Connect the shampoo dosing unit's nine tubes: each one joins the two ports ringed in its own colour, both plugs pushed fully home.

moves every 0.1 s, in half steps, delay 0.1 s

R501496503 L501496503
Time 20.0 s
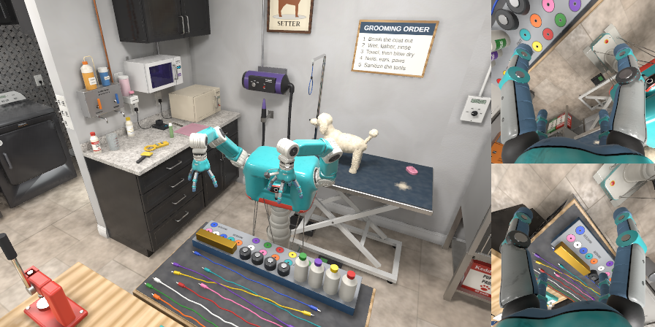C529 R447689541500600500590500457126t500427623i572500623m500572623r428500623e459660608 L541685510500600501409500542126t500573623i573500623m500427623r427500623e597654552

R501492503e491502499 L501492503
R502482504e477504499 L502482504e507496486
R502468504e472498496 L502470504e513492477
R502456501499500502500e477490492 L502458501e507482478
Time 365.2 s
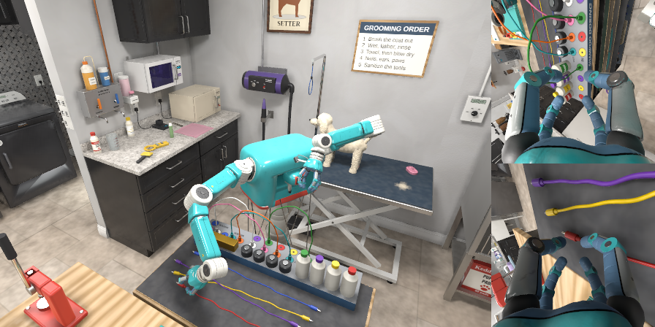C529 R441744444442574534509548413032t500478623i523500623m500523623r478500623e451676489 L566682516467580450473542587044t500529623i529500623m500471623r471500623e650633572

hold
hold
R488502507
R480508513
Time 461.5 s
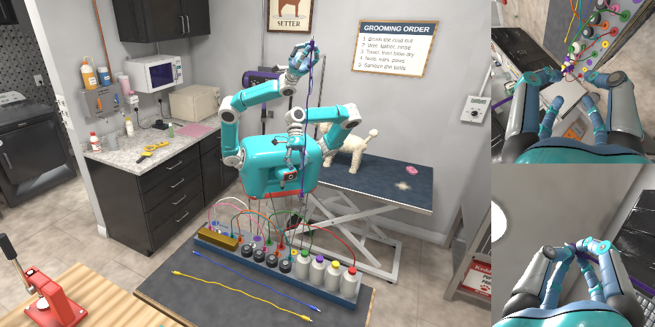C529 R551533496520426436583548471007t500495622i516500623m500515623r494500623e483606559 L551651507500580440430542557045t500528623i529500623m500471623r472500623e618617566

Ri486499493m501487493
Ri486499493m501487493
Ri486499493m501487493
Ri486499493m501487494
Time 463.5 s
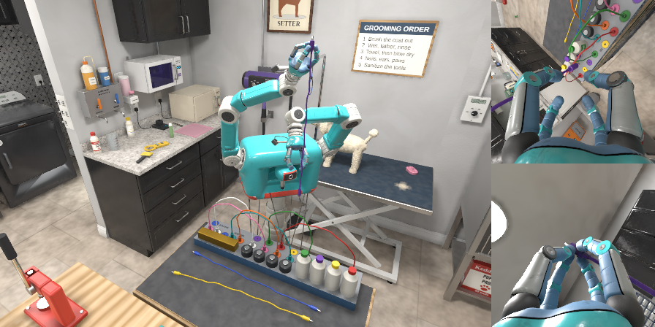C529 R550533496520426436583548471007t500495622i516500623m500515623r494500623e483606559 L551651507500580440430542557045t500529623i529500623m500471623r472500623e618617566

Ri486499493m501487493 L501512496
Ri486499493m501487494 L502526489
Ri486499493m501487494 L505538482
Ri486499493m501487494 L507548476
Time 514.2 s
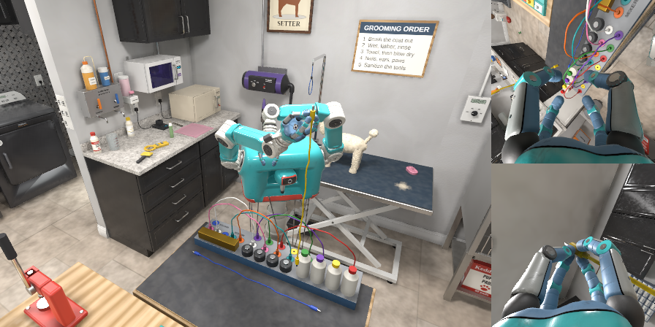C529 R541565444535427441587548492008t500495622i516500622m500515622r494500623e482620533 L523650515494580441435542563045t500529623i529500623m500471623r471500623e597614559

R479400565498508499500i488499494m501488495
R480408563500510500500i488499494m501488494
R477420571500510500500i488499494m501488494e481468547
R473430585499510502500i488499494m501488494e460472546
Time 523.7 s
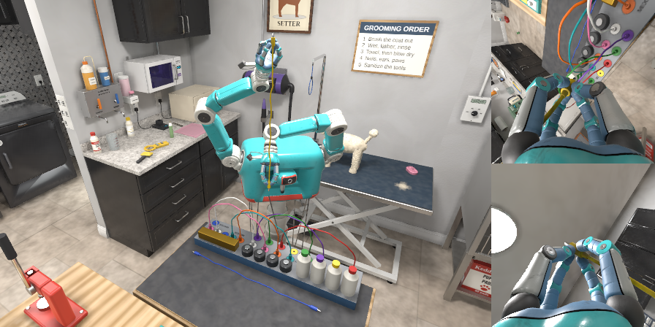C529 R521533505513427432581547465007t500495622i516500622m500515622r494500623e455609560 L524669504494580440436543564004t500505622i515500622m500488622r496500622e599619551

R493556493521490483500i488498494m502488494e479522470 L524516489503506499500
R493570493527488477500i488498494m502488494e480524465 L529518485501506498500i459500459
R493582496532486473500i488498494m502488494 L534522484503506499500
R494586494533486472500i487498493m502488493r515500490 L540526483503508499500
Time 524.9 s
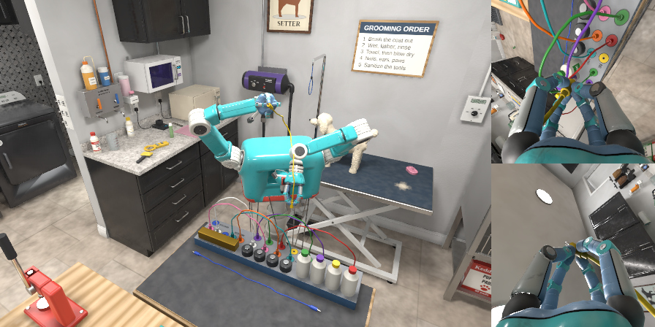C529 R520587500502479402600491504007t500495622i515500622m500515622r494500623e450617548 L550688492485584448449539577004t500505622i516500622m500488622r496500622e627628540

R516582498530498462500i488498495m502489495e515504481 L548532479502508497500
R516582498528500461500i488498494m502489494r514500491e518508476 L546532480503510499500
R518580498528500461500i488498494m502489494 L546532480503510499500
R523580498526502460500i488498493m502489494 L548532479504510498500e540522498
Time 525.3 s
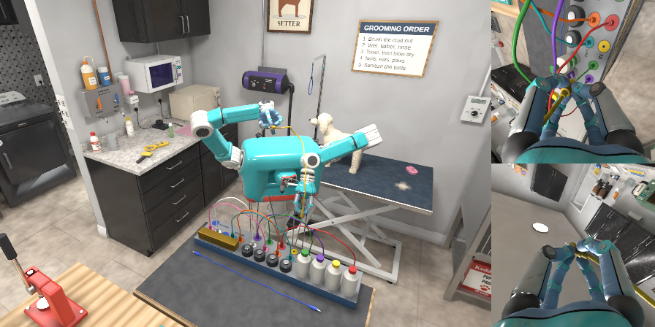C529 R524607499500500400593462500007t500495622i516500622m500515622r494500623e453619543 L560696487483585451455538581004t500505622i516500622m500488622r496500622e637634538

R523580498526504460500i488498494m502489495 L546532480504510498500e537520498
R524578499526504460500i488498494m502489495e519502486 L546530480503508499500
R526580500525504459500i488498494m502489494e519502489 L548532479503508499500
R528578502524506460500i488498494m502489494e524512475 L546530480504510498500
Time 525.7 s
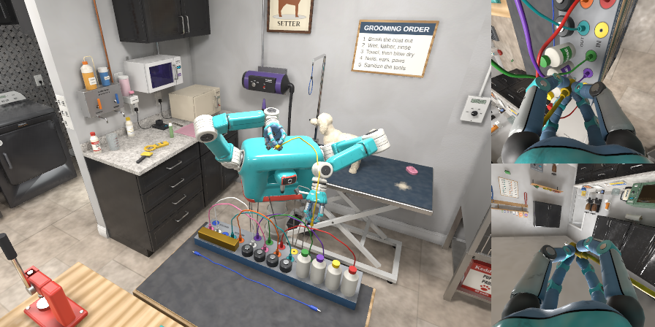C529 R529625498501520402577437488008t500495622i516500622m500515622r494500623e458620538 L571704482480587454462536585004t500505622i516500622m500488622r496500622e645639538

R529580500525508459500i488498494m502489494e528516468 L548530479504510498500
R529582500525510459500i488498494m502489494e525508480 L548532479503510499500
R531584501524510460500i488498494m502489494e525510480 L546532480503508499500
R531584504524510460500i488498494m502489495e527522470 L546530480504508498500
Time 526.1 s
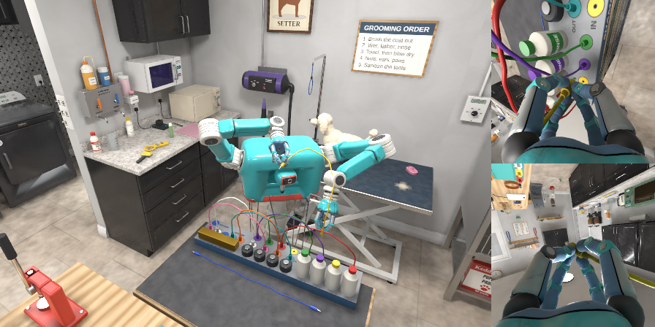C529 R536645497503536407553420471007t500495622i516500622m500515622r494500623e464623533 L581711477477588458469534589004t500505622i515500622m500488622r496500622e653645538

R531586501522512459500i488498494m502489495 L543532478504510498500
R530588498522514459500i488498494m502489495 L541534477503510499500
R532590499524514460500i488498494m502489494 L540532476503510499500
R529592503522516459500i488498494m502489494 L534530477501508498500
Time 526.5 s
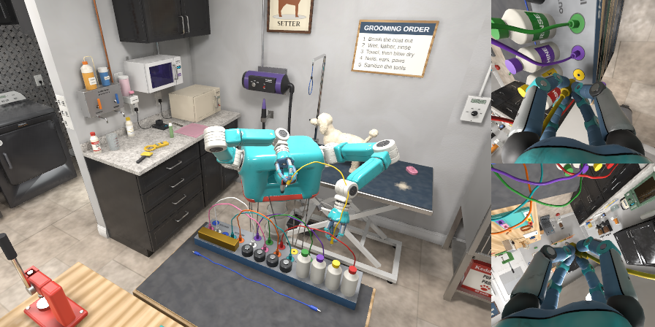C529 R543665497508550414524415453008t500495622i516500622m500515622r494500623e470631523 L591719472475589462475532591004t500505622i515500622m500488622r496500622e658652537

R526594500521518461500i488498494m502489494e525550462 L523530477501506498500
R526598498521520461500i488498494m502489495e525556462 L514528476501506498500
R524602497521520461500i488498494m502489495e522566459 L509526475503506499500
R520604494520522463500i488498494m502489495e519574460 L504524476503506499500i459501459m501540460
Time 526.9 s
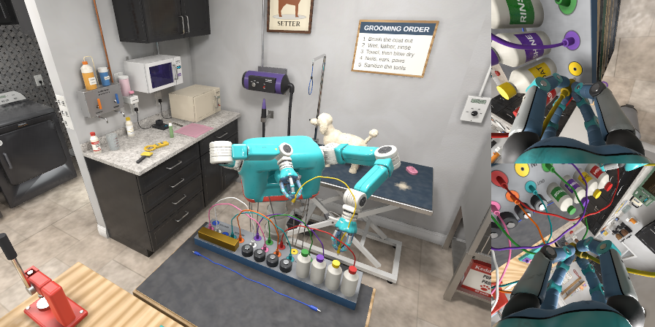C529 R549687497513560421491422439008t500495622i516500622m500515622r494500623e476644514 L596726466474590464481531593004t500505622i515500622m500488622r496500622e658658535

R519604493519522464500i488498494m502489494e520582465 L497520479501504498500i459501459m501540460
R514602490518524469500i488498494m502489494e510592466 L492516483i459501459m501540460
R507598486516524472500i488498494m502489494e504596472 L492510487500502500500i459501459m501540460
R503586481511520476500i488498494m502489495e500584481 L492508490i459501459m501540460
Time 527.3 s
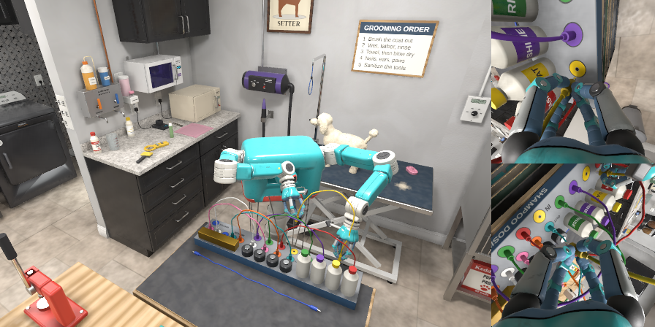C529 R553711494515567428461437433007t500495622i516500622m500515622r494500623e478664507 L595731461474590466483530594004t500505622i515500622m500488622r496500622e655662532

R500574478509518482500i488498494m502489495e492564487 L494506491500502500500i459501459m501540460
R494560480507516486500i488498494m502489495e488552492 L494502494i459501459m501540460
R491546477505512489500i488498494m502489495e488538497 Li459501459m501540460
R490532479503508492500i488498494m502489495 Li459501459m501540460
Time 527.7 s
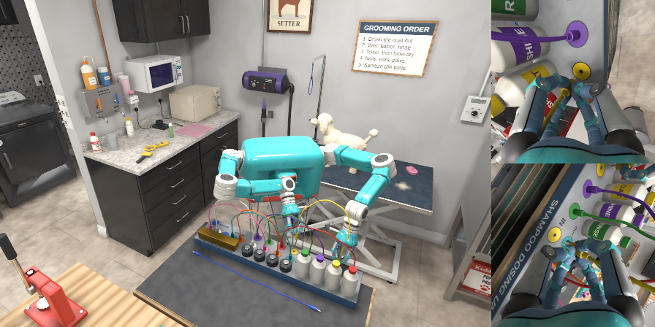C529 R552728489515570430444448435008t500495622i516500622m500515622r494500623e477675505 L594733459473591467484530594004t500505622i515500622m500488622r496500622e653664530

R489520483i488498494m502489495 Li459501459m501540460
R494510491501502498500i488498494m502489495 Li459501459m501540460
R497504498i488498494m502489495 Li459501459m501540460
Rm500488494 Li459501459m501540460
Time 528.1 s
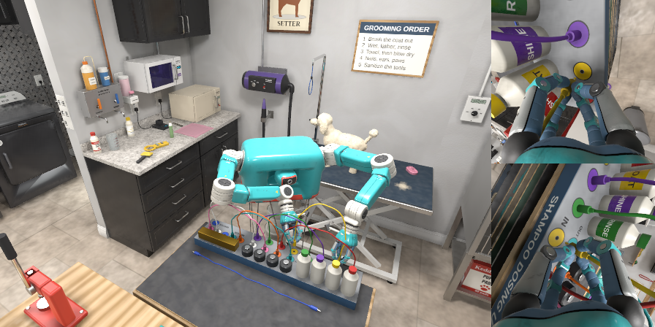C529 R551732486515571431441450437008t500495622i516500622m500516622r494500623e475678505 L594733459473590467484530594004t500505622i515500622m500488622r496500622e653664531

Li459501459m501540460
L499498502i459501459m501540460
Li459501459m501540460
Li459501459m501540460
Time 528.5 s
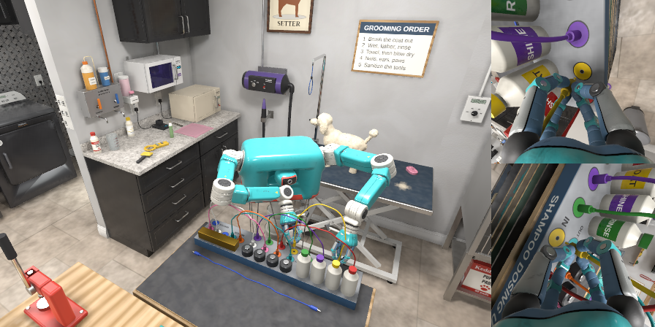C529 R551732486515571431441450437008t500495622i516500622m500515622r494500623e475678505 L594733459473590467484530594004t500505622i515500622m500488622r496500622e653664530

Li459501459m501540460
R502504504503500502500 L498504506503500495500i459501459m501540460
R505512503508500505500 L495514508508500491500i459501459m501540460
R505516503508500505500 L495518508509500489500i459501459m501540460
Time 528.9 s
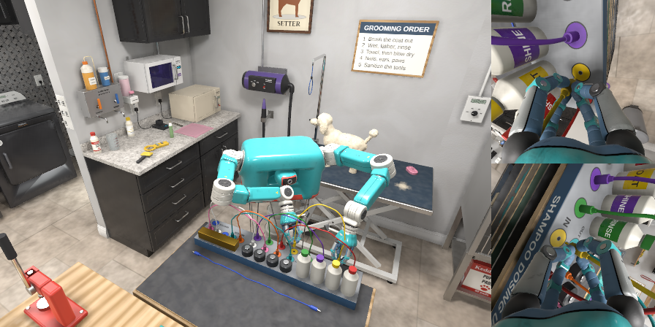C529 R551734486513573433442451435008t500495622i516500622m500515622r494500623e476679505 L593735460476592470485528595004t500505622i515500622m500488622r496500622e651664529

R503516502505500503500 L497516505507500493500i459501459m501540460
R499512502 L501510503i459501459m501540460
R497506501 L502506501i459501459m501540460
R498502499 L501504498i459501459m501540460
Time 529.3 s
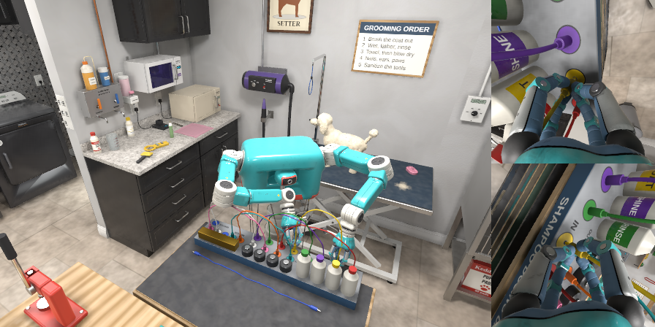C529 R551737486512575435443452434008t500495622i516500622m500515622r494500623e476681505 L593738460479594473486525596004t500505622i515500622m500488622r496500622e649666528

R498502499 L501504498i459501459m501539460
R499504502 L500504500i459501459m501539460
R501504503 L499504502i459501459m501539460
R501502503 L501506503i459501459m501540460
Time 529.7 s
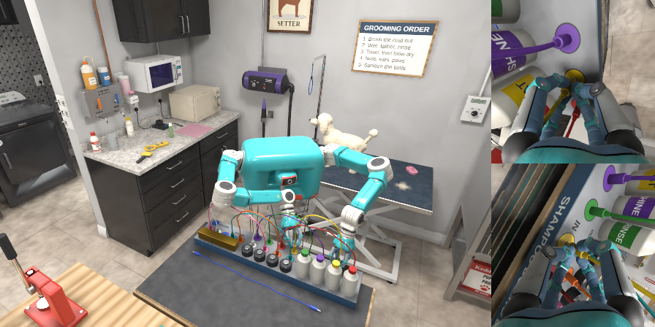C529 R551738486512574434443451434008t500495622i516500622m500515622r494500623e476682505 L593739460479594472486525596004t500505622i515500622m500488622r496500622e649667528

Rt500509495i487500493m500487493r515500490 L501504503i459501459m501539460
Rt500510494i485500492m500485492r517500489 Li459501459m501539460
Rt500511493i483500491m500483491r519500487 Li459501459m501539461
Li459501459m501539461
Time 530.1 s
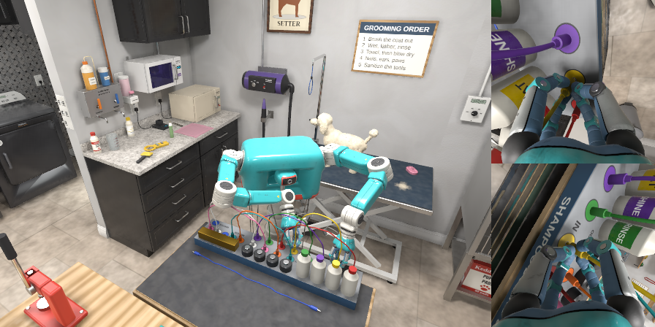C529 R551738486512574434442451434007t500495622i515500622m500515622r494500623e476682505 L593739460479594472486525596004t500505622i515500622m500488622r496500622e649667528

Rt500511493 Li459501459m501539461
Li459501459m501539461
Li459501459m501539461
Li459501459m501539461
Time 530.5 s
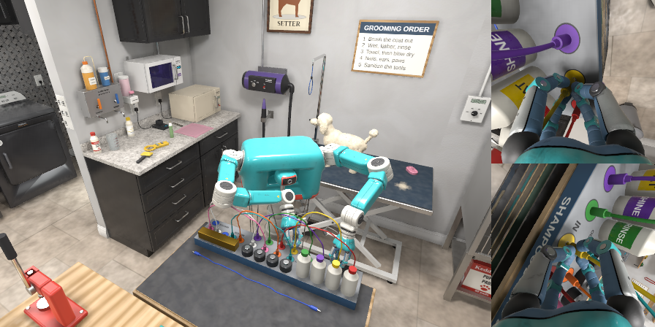C529 R551738486512574434443451434007t500495622i515500622m500515622r494500623e476682505 L593739460479594472486525596004t500505622i515500622m500488622r496500622e649667528

Li459501459m501539461
R499504502 L499506502i459501459m501539461
R499508502 L499508502i459501459m501539461
R502512501 L501512503i459501459m501539461
R500514500 L501514503i459501459m501539461
R500510500 Li459501459m501539461
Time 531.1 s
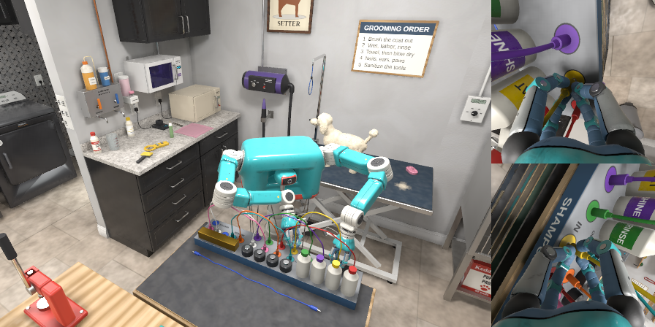C529 R551739486512574434442451434007t500495622i515500622m500515622r494500623e476683505 L593740460479594472486526596004t500505622i515500622m500488622r496500622e649667528

R498504499 L499508502i459501459m501539461
R500498500 L499500502i459501459m502539461
L499500502i459501459m502539461
Li459501459m502539461
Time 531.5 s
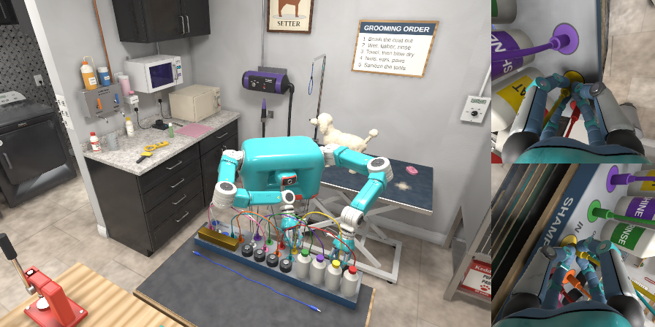C529 R551740486512574434443451434006t500495622i515500622m500515622r494500623e476683505 L593740460479594472486525596004t500505622i515500622m500488622r496500622e649667528

Li459502459m502539461
Li459502459m502539461
Li459502459m502539461
Li459502459m502539461
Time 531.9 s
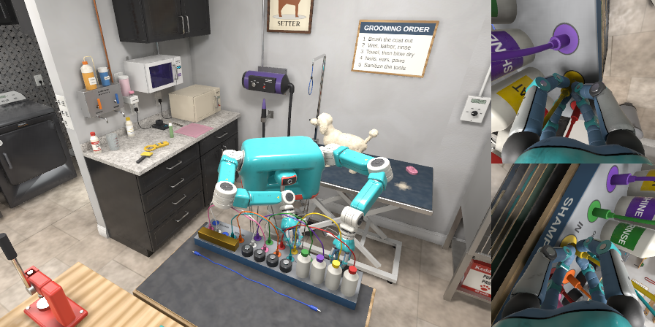C529 R551740486512574434443451434007t500495622i515500622m500515622r494500623e476683505 L593740460479594472486525596004t500505622i515500622m500488622r496500622e649667528

Li459502459m502539461
Li459502459m502539461
Li459502459m502539461
Li459502459m502539461
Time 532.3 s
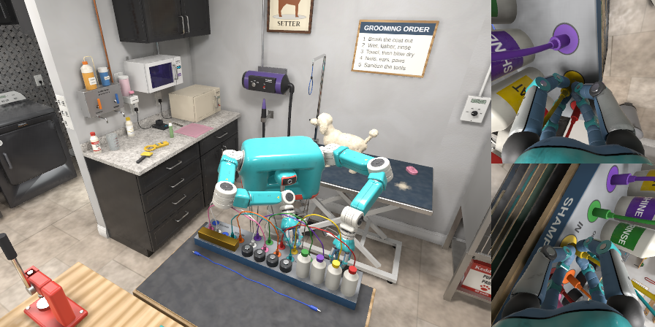C529 R551740486512574434443451434007t500495622i515500622m500515622r494500623e476683505 L593740460479594472486525596004t500505622i515500622m500488622r496500622e649667528

Rm500484492 Lt500471473i460501461m501538463r537500457
R499500502t500505497i492500496m500492497r509500495 Lt500484489i476501485m501522486r522500483
Rt500499500i500500501m500500501r499500500 Lt500501500i499500500m500501500r501500500
Rt500498500i502500500m500501500r498500500 Lt500502500i501500500m500499500r499500500
Rt500497500i502500500m500502500r498500500 Lt500502500i502500500m500498500r498500500
Rt500497499i503500499m500503499r497500499 Lt500503499i503500499m500498499r497500499
Rt500489501i508500500m500509500r488500500 Lt500510500i508500500m500492500r489500500
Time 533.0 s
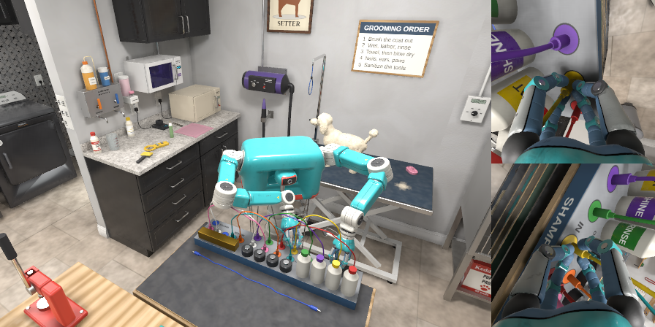C529 R551740486512575435443451434012t500492622i518500623m500518623r491500623e476683505 L593741460479594472486525596011t500509623i518500623m500485623r492500623e649667528

Rt500489501i510500500m500511500 Lt500511500i510500500m500490500r488500500
Rt500491501i507500501m500507501 Lt500509501i507500501m500492501
Ri501500500m500501500r495500500 Li501500501m500499501r494500501
Rt500498500i496500500m500496500 Li496500501r497500501
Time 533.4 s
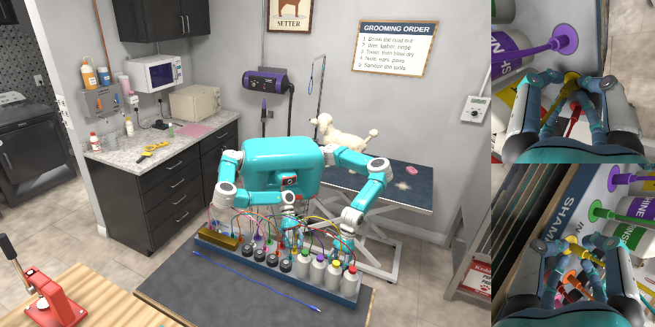C529 R551740486512575435443452434032t500481623i527500623m500526623r481500623e476683505 L593741460479594473486525596030t500519623i527500623m500476623r482500622e649667527

Ri494500500m500494500 Lt500501500i494500500m500503500
Lr499500500
hold
hold
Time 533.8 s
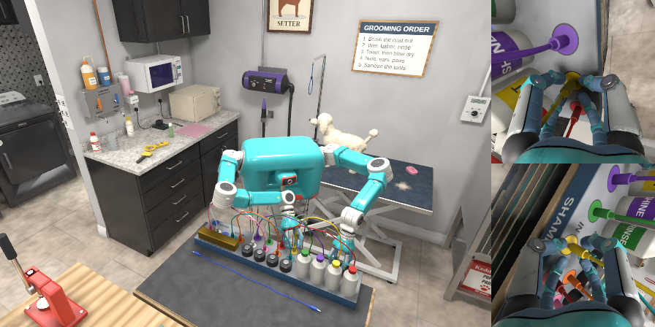C529 R551740486512575435443452434028t500480623i521500623m500521623r479500623e476683505 L593741460479594473486525596028t500520623i521500623m500479623r480500623e649667527

R499496502503500499500 L501496503
R499494502506500502500 L501494503
R500488500515500503500e497484501 L501488503
R501480498527502503500 L501482503499500502500
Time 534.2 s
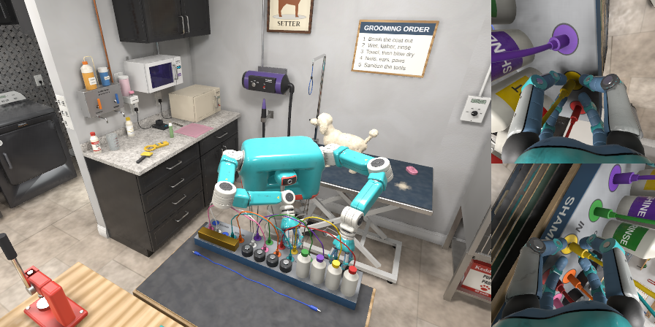C529 R551739486511579439443455431028t500480623i521500623m500520623r479500623e476681505 L593740460479594473486525596028t500520623i521500623m500479623r480500623e649667528

R502476497531502504500 L499478504498500503500
R502476497528500504500 L499480504
R500482500519498503500 L499484502
R499492502509500501500
